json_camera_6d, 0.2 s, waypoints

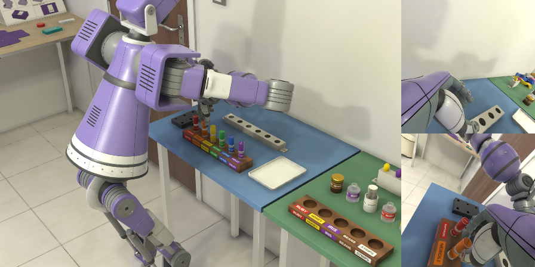R 17 -46 1955, 3 86 51, -31 -47 82, 17, tips 15 31 124, 24 65 125, 6 62 125, -10 43 56. L 170 -121 2043, 27 86 -43, -96 18 -23, 35, tips 15 -22 124, 24 -71 125, 6 -71 125, -10 -41 66. Base. Camera 1868, -3 -86 -51
{"right": {"position": [0.017, -0.046, 1.955], "rotation": [-0.950, 0.186, -0.251, -0.311, -0.472, 0.825], "gripper": 0.017, "thumb": [0.015, 0.031, 0.124], "index": [0.024, 0.065, 0.125], "middle": [0.006, 0.062, 0.125], "ring": [-0.010, 0.043, 0.056]}, "left": {"position": [0.170, -0.121, 2.043], "rotation": [0.124, -0.477, -0.870, -0.956, 0.178, -0.234], "gripper": 0.035, "thumb": [0.015, -0.022, 0.124], "index": [0.024, -0.071, 0.125], "middle": [0.006, -0.071, 0.125], "ring": [-0.010, -0.041, 0.066]}, "base": [0.000, 0.000, 0.000]}

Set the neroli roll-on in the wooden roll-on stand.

{"right": {"position": [0.016, -0.063, 1.945], "rotation": [-0.950, 0.187, -0.251, -0.311, -0.473, 0.824], "gripper": 0.029, "thumb": [0.015, 0.026, 0.124], "index": [0.024, 0.070, 0.126], "middle": [0.006, 0.068, 0.125], "ring": [-0.010, 0.042, 0.061]}, "left": {"position": [0.162, -0.134, 2.044], "rotation": [0.124, -0.479, -0.869, -0.956, 0.176, -0.234], "gripper": 0.035, "thumb": [0.015, -0.022, 0.124], "index": [0.024, -0.072, 0.125], "middle": [0.006, -0.071, 0.125], "ring": [-0.010, -0.041, 0.065]}, "base": [0.000, 0.000, 0.000]}
